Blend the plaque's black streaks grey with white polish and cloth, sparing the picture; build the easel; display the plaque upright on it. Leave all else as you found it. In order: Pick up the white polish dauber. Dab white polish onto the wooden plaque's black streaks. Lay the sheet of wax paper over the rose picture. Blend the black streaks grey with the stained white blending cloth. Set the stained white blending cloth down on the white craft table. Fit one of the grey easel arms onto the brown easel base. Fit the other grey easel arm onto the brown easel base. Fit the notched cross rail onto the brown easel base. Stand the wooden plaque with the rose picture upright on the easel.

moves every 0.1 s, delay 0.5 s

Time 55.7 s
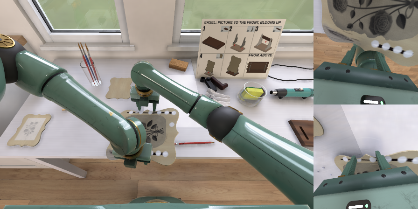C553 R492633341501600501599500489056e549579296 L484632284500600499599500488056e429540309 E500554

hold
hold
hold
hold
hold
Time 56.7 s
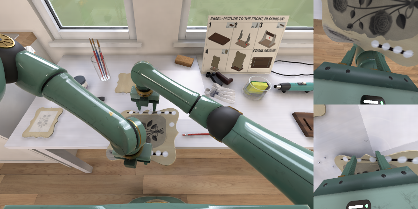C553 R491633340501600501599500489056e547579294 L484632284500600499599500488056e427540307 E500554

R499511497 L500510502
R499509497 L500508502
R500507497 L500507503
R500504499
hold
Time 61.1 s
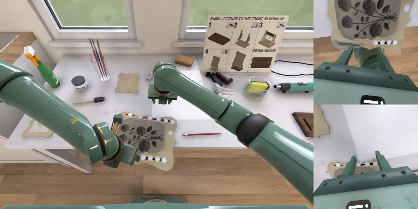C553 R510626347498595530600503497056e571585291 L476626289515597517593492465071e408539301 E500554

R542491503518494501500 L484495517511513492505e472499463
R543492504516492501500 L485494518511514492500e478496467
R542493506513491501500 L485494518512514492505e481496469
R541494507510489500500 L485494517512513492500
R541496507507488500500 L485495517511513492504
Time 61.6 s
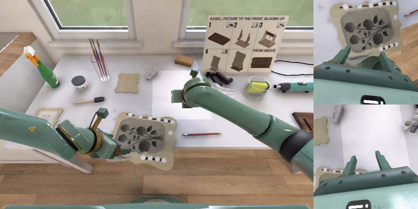C553 R531621349493581559600503508056e596586280 L468624299534589531580489441085e384545282 E500554

R542497509504486500500 L485494517511514492500
R541498510501485500503 L486494516511513493500
R538499510498485499500 L491496510507508495500
R535500509497485499500
R526499508498486500500e507462512 L500499500
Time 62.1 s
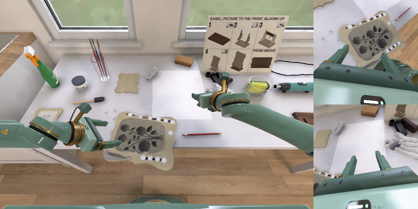C553 R553617352481563575597500524056e620577266 L460621308554575537562494422095e372542265 E500554

R514499506499490501500e502461518
R512499504500496499500e498459521
R509502503500498499500e494458524
R508502503500498499500e488457529
R514499502499497499500e484458527
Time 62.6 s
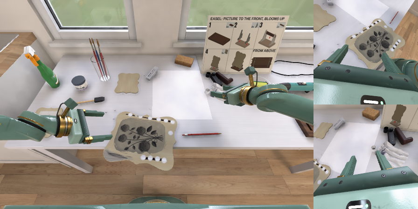C553 R573617357463563568588499548059e631558262 L454619314568564536547500412099e371537264 E500554

R516496501499496499500e491472513
R513500499498496499500e498492503
R510502500498496499500e500501500
R509501500499496499500e500501500
R510500501499496499500e499499501
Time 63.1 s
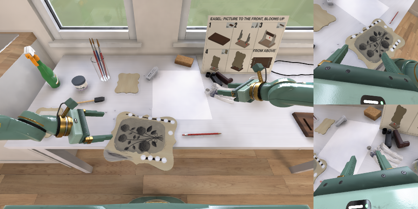C553 R579617360456563564582500557059e629538274 L454619314567564536548500412099e371537264 E500554

R518504505498493499500e495503507
R528509510498488499500e491511512
R522520511498489499500e488523516 L500500500
R507532510499494499500e487533515
R498526507500498499500e490527510
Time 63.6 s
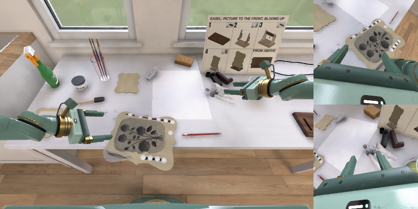C553 R585616361452564560578499563059e627531277 L454619314567564536548500412099e371537264 E500554

R498512503e496513503
hold
hold
hold
hold
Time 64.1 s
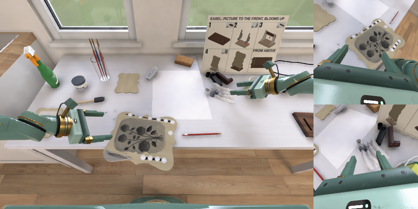C553 R594624365445567550568500574059e622539283 L454619314567564536548500412099e371537263 E500554

R494506505
R489512512e488517509
R486516515e485522511
R487516515e484522510
R487516514
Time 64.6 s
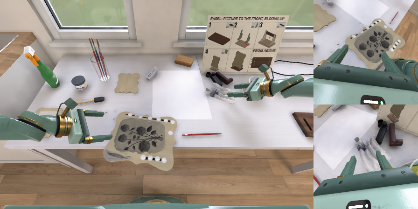C553 R594627366445567550568500574059e621543284 L454619314567564536548500412099e371537264 E500554

R489515513
R492513508
R497511504
R499510501
R500509500
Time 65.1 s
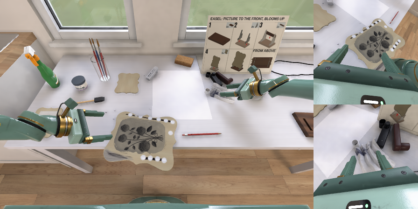C553 R588634372445567550568500574059e615551288 L454619314567564536548500412099e371537264 E500554

R500505500
hold
R500501499
hold
R500501499499500500491
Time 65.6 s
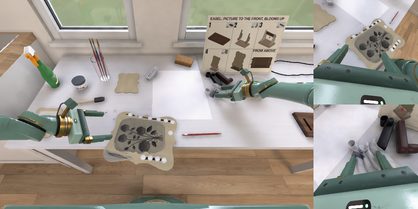C553 R585641375445567550568500574059e607559291 L454619314567564536548500412099e371537264 E500554

hold
R500502499
R500502500500500500490
hold
R500502499500500500497
hold
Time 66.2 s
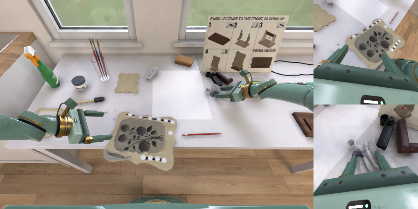C553 R585642376445567551568500573050e607560292 L454619314567564536548500412099e371537264 E500554

hold
R500502499499500500491
hold
R500502499499499499497
hold
